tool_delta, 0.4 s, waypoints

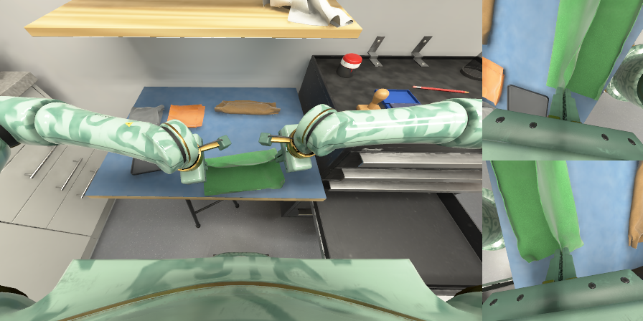R 118 413 267, -14 93 33, -14 -35 93, 3. L -112 413 238, 4 93 35, 14 35 -93, 3. Base. Head 0 58. Camera 1301, 0 85 53, 100 0 0

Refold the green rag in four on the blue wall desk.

R499470512504500500503 L499529512499500500503 B500500501
